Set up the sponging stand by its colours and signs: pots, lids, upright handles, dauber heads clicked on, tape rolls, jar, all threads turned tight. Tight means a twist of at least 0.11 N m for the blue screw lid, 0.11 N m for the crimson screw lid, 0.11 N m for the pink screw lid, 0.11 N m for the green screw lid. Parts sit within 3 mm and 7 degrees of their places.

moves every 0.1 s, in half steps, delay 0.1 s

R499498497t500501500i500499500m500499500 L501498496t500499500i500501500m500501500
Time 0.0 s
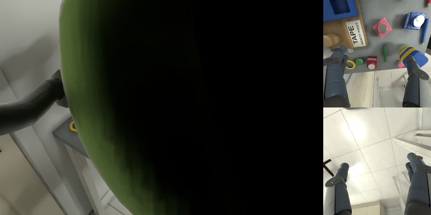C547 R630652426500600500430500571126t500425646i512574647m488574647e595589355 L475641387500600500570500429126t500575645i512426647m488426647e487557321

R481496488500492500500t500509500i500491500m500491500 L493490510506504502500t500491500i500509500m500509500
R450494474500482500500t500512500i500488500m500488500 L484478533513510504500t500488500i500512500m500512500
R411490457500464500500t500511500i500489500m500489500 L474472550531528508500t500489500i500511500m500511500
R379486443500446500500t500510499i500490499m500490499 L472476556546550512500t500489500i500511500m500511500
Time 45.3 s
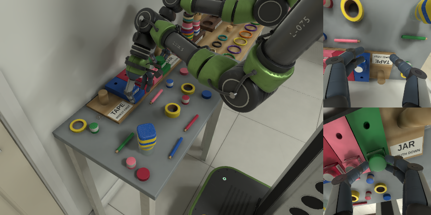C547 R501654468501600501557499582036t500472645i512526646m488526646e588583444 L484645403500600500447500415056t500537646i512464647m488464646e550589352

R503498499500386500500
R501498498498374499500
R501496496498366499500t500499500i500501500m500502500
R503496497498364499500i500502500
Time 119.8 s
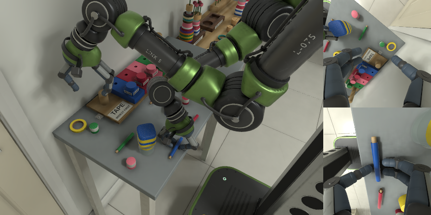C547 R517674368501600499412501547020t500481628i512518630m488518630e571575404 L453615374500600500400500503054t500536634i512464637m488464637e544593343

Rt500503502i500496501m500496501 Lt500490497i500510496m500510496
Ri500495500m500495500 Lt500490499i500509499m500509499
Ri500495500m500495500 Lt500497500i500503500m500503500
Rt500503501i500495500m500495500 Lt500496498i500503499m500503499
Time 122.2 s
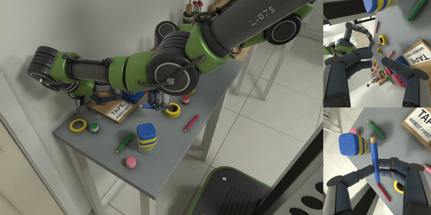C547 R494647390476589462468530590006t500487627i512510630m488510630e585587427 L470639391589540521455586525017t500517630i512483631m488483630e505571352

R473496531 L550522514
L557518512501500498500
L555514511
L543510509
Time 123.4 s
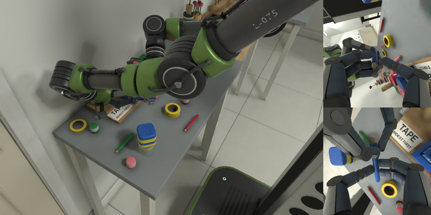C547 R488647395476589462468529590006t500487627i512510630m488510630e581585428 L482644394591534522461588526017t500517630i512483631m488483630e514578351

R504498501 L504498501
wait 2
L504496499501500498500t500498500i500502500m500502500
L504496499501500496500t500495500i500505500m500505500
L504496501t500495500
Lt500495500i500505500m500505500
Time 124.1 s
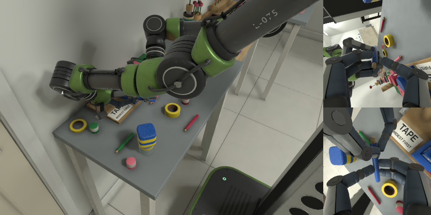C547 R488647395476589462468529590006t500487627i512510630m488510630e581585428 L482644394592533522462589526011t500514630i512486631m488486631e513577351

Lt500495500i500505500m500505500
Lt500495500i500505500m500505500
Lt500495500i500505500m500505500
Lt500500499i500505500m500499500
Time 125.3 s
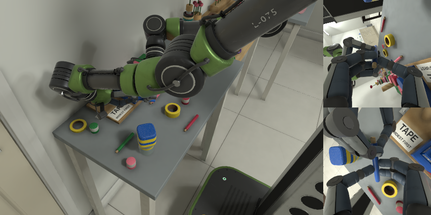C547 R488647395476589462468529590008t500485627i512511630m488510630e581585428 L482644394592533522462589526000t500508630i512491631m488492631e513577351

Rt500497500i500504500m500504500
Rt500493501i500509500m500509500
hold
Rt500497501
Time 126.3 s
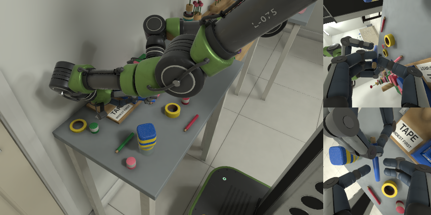C547 R488647395476589462468529590025t500478629i512520630m488521630e582585428 L482644394592533522462589526000t500508630i512491631m488492631e513577351

R548464515518482535500
R568474511533466563500
R580488506546450581500
R584496501554438588500
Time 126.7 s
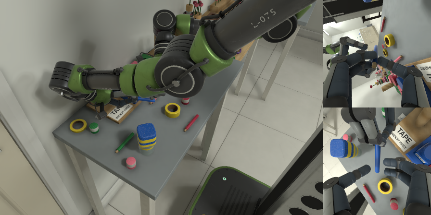C547 R495643398459586469453509588025t500478629i512520630m488521630e600592427 L482644395592532522462589527000t500508630i512491631m488492631e513577351

R580498500559428586500
R575500501563422579500
R571502501568416572500 L494488513493498508500
R566502502569410566500 L478470537485490522500
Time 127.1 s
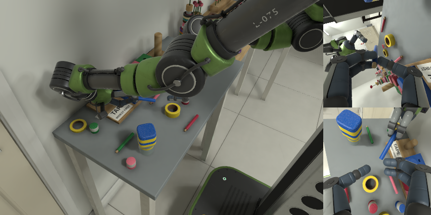C547 R507642398433569473431455557025t500478629i512520630m488521630e621596426 L482644394592533522462589526000t500508630i512491631m488492631e513577352

R564504503570408558500 L465454565473480546500
R560506502569408547500 L453446588462468568500
R556512503570408539500 L448448605452458586500
R551520504571404533500 L443462614447452596500
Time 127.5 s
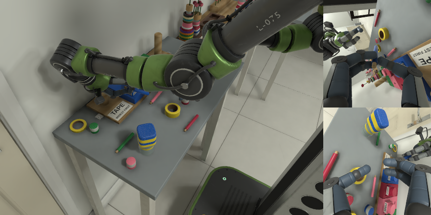C547 R517643398429559462437422496025t500478629i512520630m488521630e632596427 L475638405577559524438578506000t500508630i512491631m488492631e523582355

R547528502573400527500 L439480621443450602500
R539534502576398520500 L433502628442450604500
R534540500578396512500 L434522624447454595500
R527544500578396506500 L447542601463468572500
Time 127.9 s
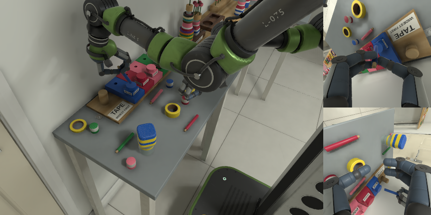C547 R524648398445568451469429437025t500478629i512520630m488521630e635596428 L464637424527596512411529465000t500508630i512491631m488492631e529580369

R525544500578396499500 L464546568477482545500
R526546498577396495500 L483534534488492524500
R527546494579396489500 L494518513
R530550493578398485500
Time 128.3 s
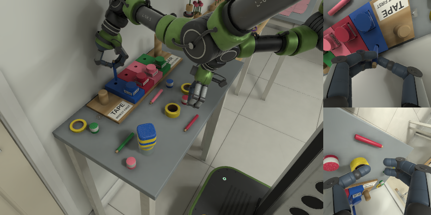C547 R530657399476590464524469408025t500478629i512520630m488521630e630596427 L457644436500600500412500453000t500508630i512491631m488492631e528575379

R530550493573404481500
R526548496563418480500
R522538496550438482500
R515524498531464489500
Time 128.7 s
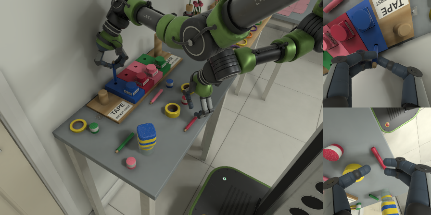C547 R534664398496599490562495422025t500478629i512520630m488521630e624596425 L457644436500600500412500453000t500508630i512491631m488492631e528574379

hold
hold
hold
hold
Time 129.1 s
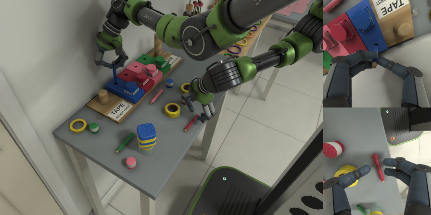C547 R535667399500600500570500429025t500478629i512520630m488521630e623596425 L457644436500600500412500453000t500508630i512491631m488492631e528574379

hold
hold
R501500498 L499498497
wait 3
L502504501502500501500
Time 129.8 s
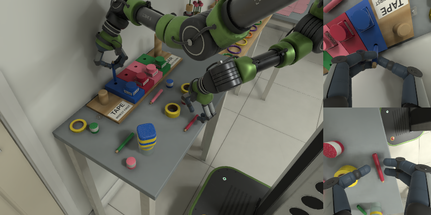C547 R535667398500600500570500429025t500478629i512520630m488521630e623596425 L456644435500600500412500453000t500508630i512491631m488492631e528574379

L502508501
L502512501503500499500
L502512501
L503510499
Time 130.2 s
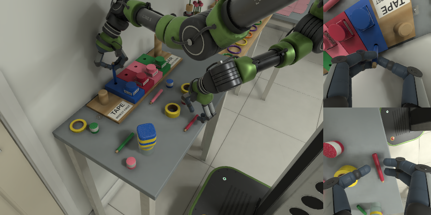C547 R535667398500600500570500429025t500478629i512520630m488521630e623596425 L456646436500600501412501453000t500508630i512491631m488492631e527574379

L503510499
L503510499
L501512498
L501516498
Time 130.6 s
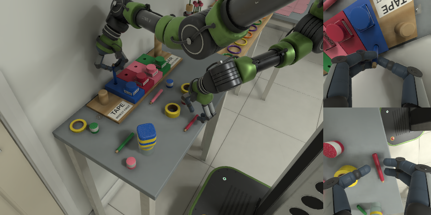C547 R535667398500600500570500429025t500478629i512520630m488521630e623596425 L456648436500600501412501453000t500508630i512491631m488492631e527574379

L501520498
L503522499
L503524497
hold
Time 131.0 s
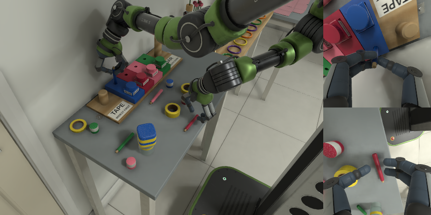C547 R535667398500600500570500429025t500478629i512520630m488521630e623596425 L456652436500600501412501453000t500508630i512491631m488492631e526573380

hold
L501502498
hold
hold
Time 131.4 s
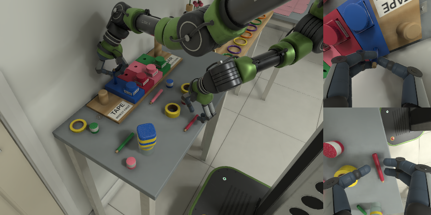C547 R535667398500600500570500429025t500478629i512520630m488521630e623596425 L456653436500600501412501453000t500508630i512491631m488492631e526572380

hold
R502518501 L503498499
R502536501t500504498i500497499m500497499
R502546501t500501500i500499500m500499500
R503540499t500505498i500496499m500496499
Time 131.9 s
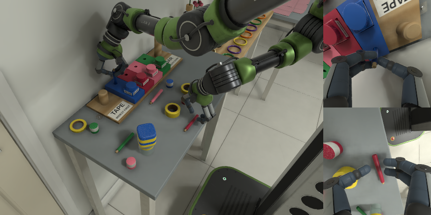C547 R535671399500600500570500429022t500480628i512519630m488520630e622596424 L456653436500600501412501453000t500508630i512491631m488492631e526572380

R503526499t500500502i500500501m500499501
Rt500502500i500498500m500498500
R503508499t500498502i500501501m500500501
Rt500497503
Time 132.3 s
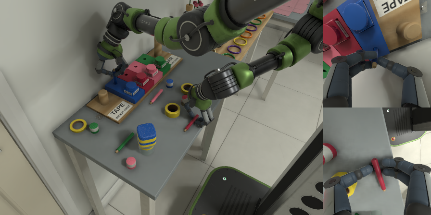C547 R535674399499600500570500429018t500482627i512518630m488518630e622596424 L456653436500600501412501453000t500508630i512491631m488492631e526572380

Rm500501501
Rt500496503i500502501
Rt500502503i500496501m500496501 Lt500499499i500501499m500500499
Rt500502502 Lt500506500i500495500m500494500
Rt500503502m500495501 Lt500513500i500488500m500488500
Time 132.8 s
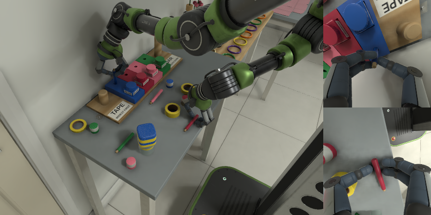C547 R535674399499600500570501429015t500484628i512516630m488516631e622596424 L456653436500600501412501453002t500509629i512490631m488490631e526572380

Rt500503501i500495500m500495500 Lt500515500i500487500m500487500
Rt500503501i500495500m500495500 Li500490500m500490500
Rt500503501i500495500m500495500 Lt500505500
Rt500498501i500498500m500501500
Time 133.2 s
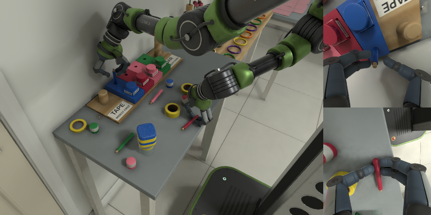C547 R535674399499600500570501429008t500486628i512511630m488512630e622596424 L456653436500600501412501453028t500523630i512478631m488478631e526572380

Rt500502500i500498499m500498499
Rt500506497i500496497m500495497
Rt500509495i500494496m500493496
R499496502i500494497 L505484497501500498500
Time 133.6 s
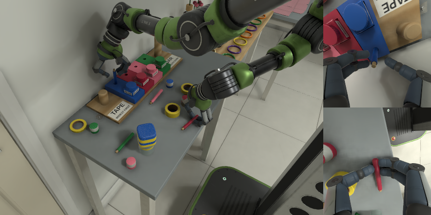C547 R535674399499600500570500429006t500487627i512510629m488511629e622596424 L456653436500600501412501453030t500524630i512477631m488477631e526572380

R493474510497502501500 L513458492502498494500
R469452532493510508500t500507497 L533450475508492473500
R435436561485520521500 L564462451519484441500
R407434588478530529500 L584484434528478412500
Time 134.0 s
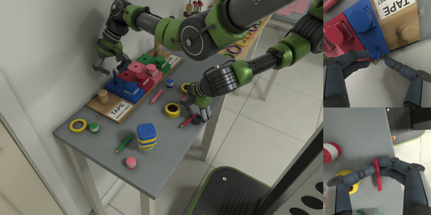C547 R530668403496600496567500425006t500488627i512510630m488511629e623596425 L461647432513599505415514450030t500524630i512477631m488477631e527576375

R392436604473536538500 L591498430535474394500
R394442603476536536500 L591506430538472386500
R409452589480530529500 L593510431537472382500
R433464565487520521500 L590508434534474393500
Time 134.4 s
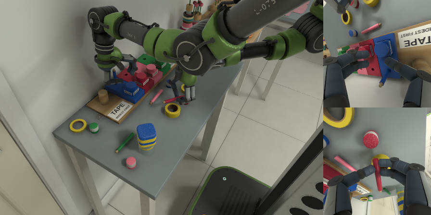C547 R515660417477596486553500415006t500488627i512510630m488511629e620596425 L475648423558577525442561447030t500524630i512477631m488477631e520576366

R463478537 L584504440529478413500
L576506459521484440500
L569510486511490466500
L561514507
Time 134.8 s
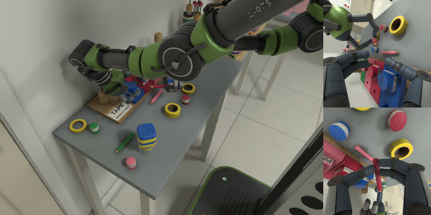C547 R508656423470594484547500412006t500488627i512510630m488511629e619596425 L490648415582537543485588454030t500524630i512477631m488477631e516576361

L553516517502498494500
L540514519
L529512515
Ri500493496m500493497 L518506508
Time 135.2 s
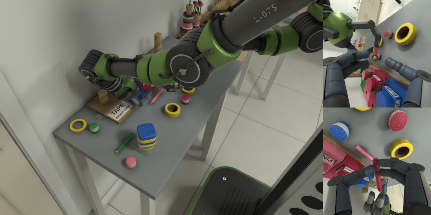C547 R508656423470594484547500412006t500488627i512510630m488511629e619596425 L497651417583534544488588455030t500524630i512477631m488477631e520579361

L511502504
hold
hold
hold
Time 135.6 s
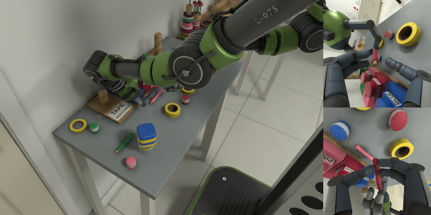C547 R508656423470594484547500412006t500488627i512510629m488511630e619596425 L498651418583534544488588455030t500524630i512477631m488477631e521579361

hold
hold
L503498497500496500500t500495500i500505500m500505500
L503498497501494503500
Lt500495500i500505500m500505500
